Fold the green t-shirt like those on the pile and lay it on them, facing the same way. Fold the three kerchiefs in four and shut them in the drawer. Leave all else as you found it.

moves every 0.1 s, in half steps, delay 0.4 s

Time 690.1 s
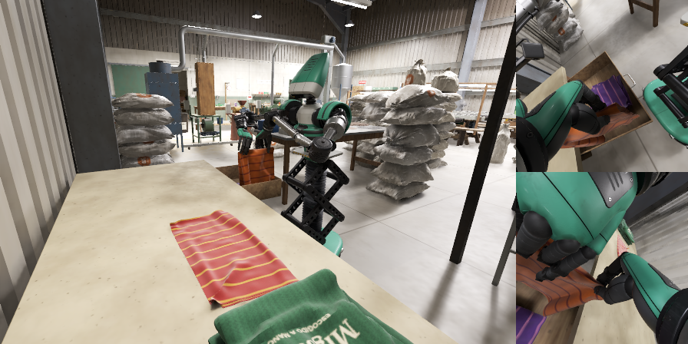C517 R484574590486596475547484413000t515535624i521548625m505549626r487547622l472549609e484538705 L514575609510599493547490412000t515468624i521454624m505453625r488453622l472414610e571559537

R508438486 L507438488504500501500
R512442481504500501500 L511444483
R512448481 L512450481502500501500
R509458482501500503500 L509460482502500501500
R508470486 L507470488502500501500
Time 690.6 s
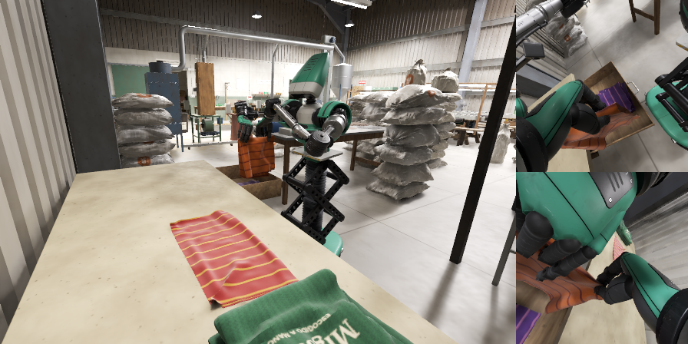C517 R484557589484596478547488413000t515535624i521548625m505549626r487547622l472549609e483530700 L514557608508600497547494412000t515468624i521454624m505453625r488453622l472414610e568552536

R505484493 L505484493
hold
L500498500
hold
hold
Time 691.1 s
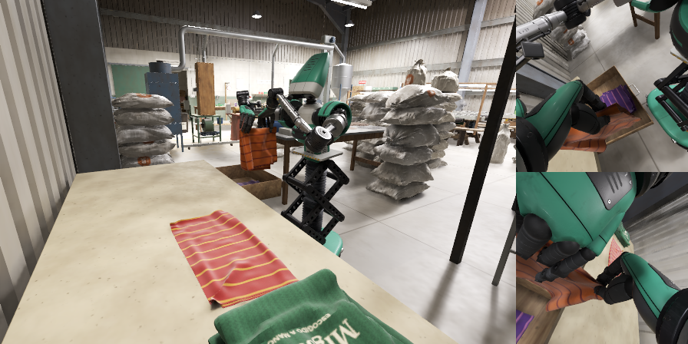C517 R487546584483596480547490412000t515535624i521548625m505549626r487547622l472549609e482525694 L517546604507600499547496412000t515468624i521454624m505453625r488453622l472414610e568548534

hold
hold
hold
B501506500
B504517500
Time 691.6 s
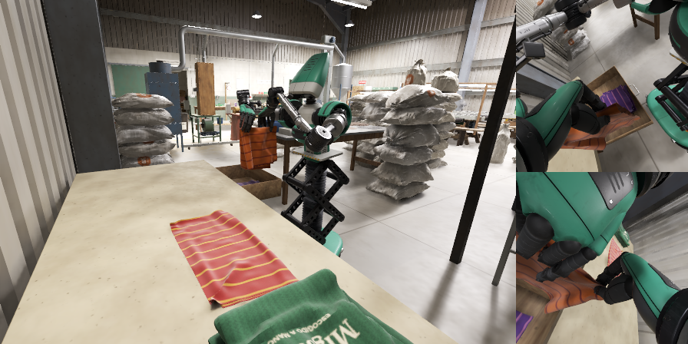C517 R487545584483596480547490412000t515535624i521548625m505549626r487547622l472549609e482525694 L517546604507600499547495412000t515468624i521454624m505453625r488453622l472414610e568548534

R503500493502500501500 B508530500
B511541500
B513550500
B515556499
R500498500 B516559499
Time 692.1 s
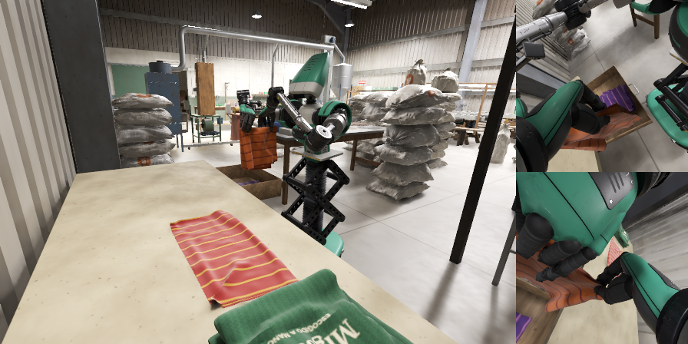C517 R488545581483596479547489412000t515535624i521548625m505549626r487547622l472549609e484525687 L518546600507600498547495412000t515468624i521454624m505453625r488453622l472414610e570548527

B515560500
B514557500
B513551500
B511542500
B508531500
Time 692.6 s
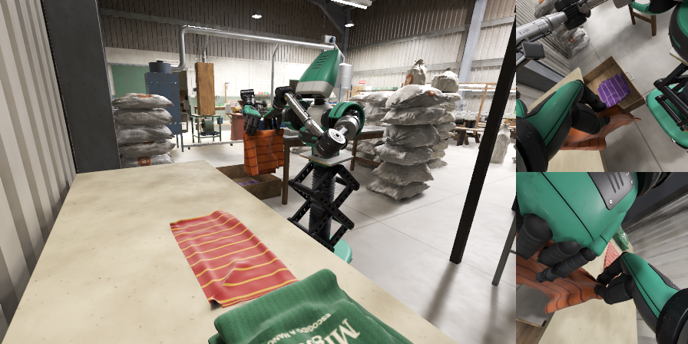C517 R494546554483597480547491412000t515535624i521548625m505549626r487547622l472549609e490525663 L524546573507600498547495412000t515468624i521454624m505453625r488453622l472414610e575548503

B505518500
B503507500
B504501500
B509500500
B514501500
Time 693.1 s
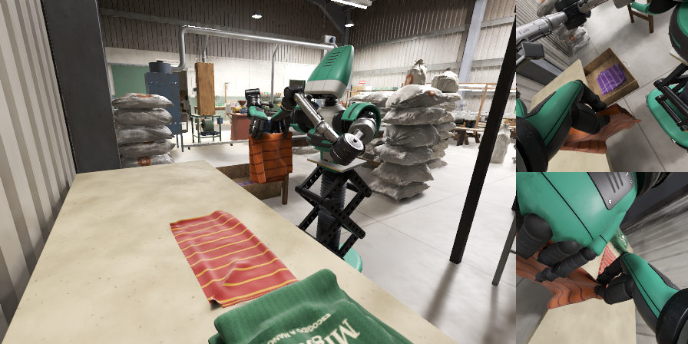C517 R500546526483597481547491412000t515535624i521548625m505549626r487547622l472549609e496525636 L531546546507600499547496412000t515468624i521454624m505453625r488453622l472414610e582548477

B519502500
B523503500
B527503500
B530503499
B534503499
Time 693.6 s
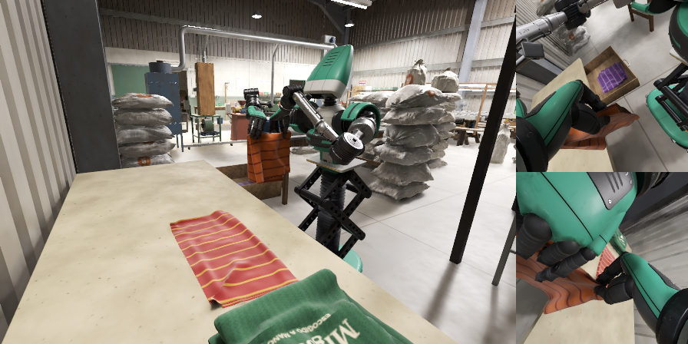C517 R497545525483596480547490412000t515535624i521548625m505549626r487547622l472549609e491525633 L527546544507600498547495412000t515468624i521454624m505453625r488453622l472414610e577548473

B536503500
B537504500
B538504500
B539504500
B538504500
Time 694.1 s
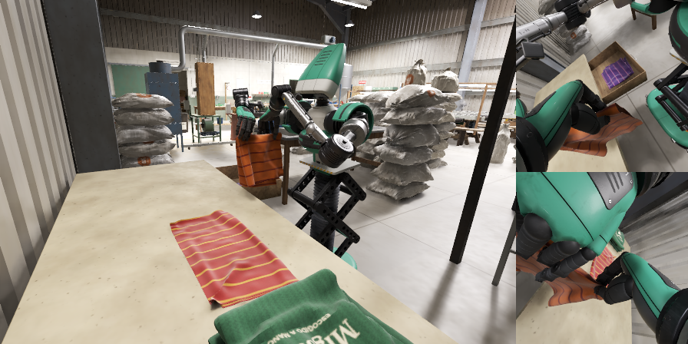C517 R483545516482596480547490412000t515535624i521548625m505549626r487547622l472549609e477525624 L513546535507600498547495412000t515468624i521454624m505453625r488453622l472414610e562548464

B536504500
B534503500
B531503500
B527503500
B523503500
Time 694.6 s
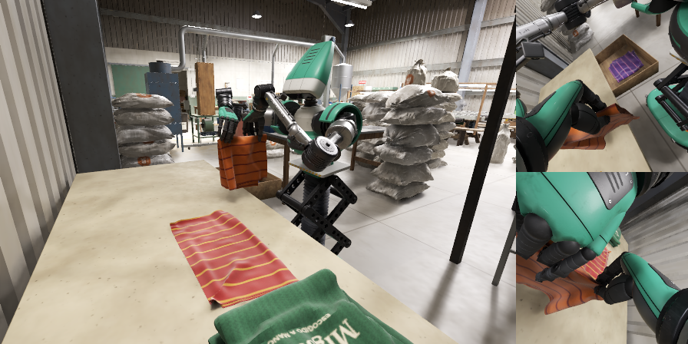C517 R465546504483597480547491412000t515535624i521548625m505549626r487547622l472549609e460525612 L496546523507600499547495412000t515468624i521454624m505453625r488453622l472414610e545548452

B519502500
B515501499
B509501500
B504501500
hold
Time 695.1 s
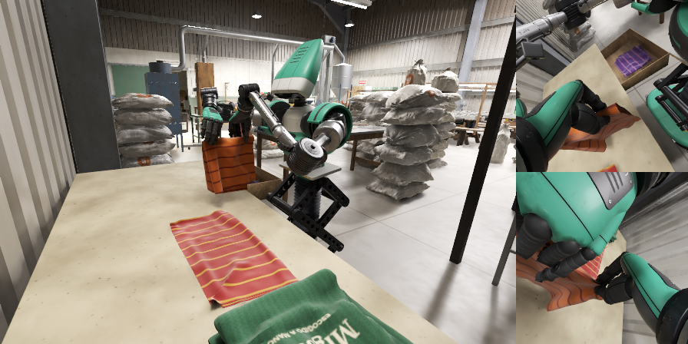C517 R454546496483597480547491412000t515535624i521548625m505549626r487547622l472549609e450525605 L484546515507600499547495412000t515468624i521454624m505453625r488453622l472414610e535548446

L506498502
hold
hold
hold
hold
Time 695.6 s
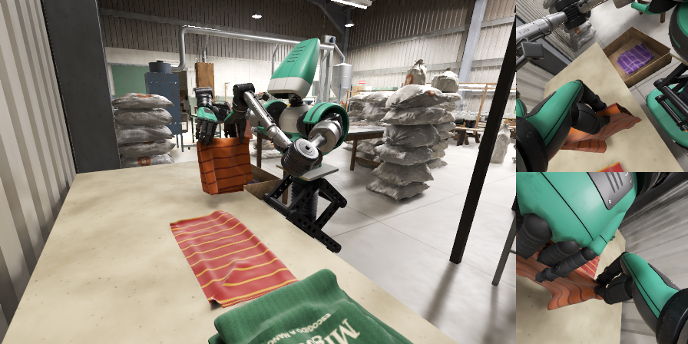C517 R450545493483597480547491412000t515535624i521548625m505549626r487547622l472549609e447525603 L481546513507600499547495412000t515468624i521454624m505453625r488453622l472414610e532548443

R502498501
hold
hold
hold
hold
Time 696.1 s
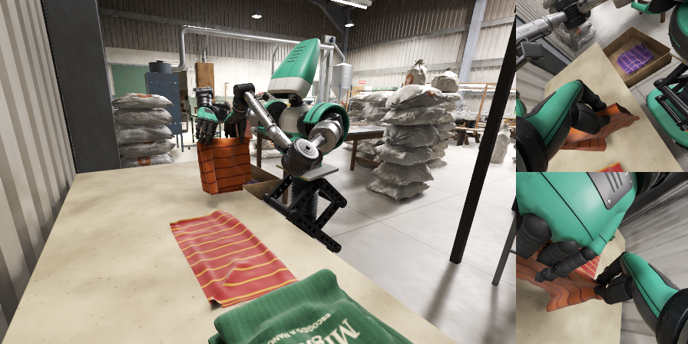C517 R450546493483597480547491412000t515535624i521548625m505549626r487547622l472549609e446525603 L480546513507600499547495412000t515468624i521454624m505453625r488453622l472414610e532548443

hold
hold
hold
hold
hold
